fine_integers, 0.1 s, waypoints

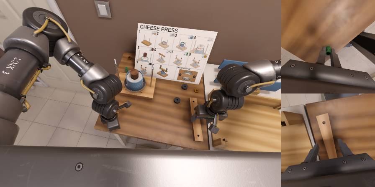R 324 -284 65, 0 0 -100, 8 100 0, 62. L 308 134 28, 0 0 -100, -94 -34 0, 16. Base. Camera 118 1 640, 52 1 -85, 2 -100 0
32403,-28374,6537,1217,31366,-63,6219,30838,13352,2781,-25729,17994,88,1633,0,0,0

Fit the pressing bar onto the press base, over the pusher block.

32403,-28374,5937,1002,31382,-21,5919,30888,13338,2878,-25747,18079,-52,887,10,0,-4
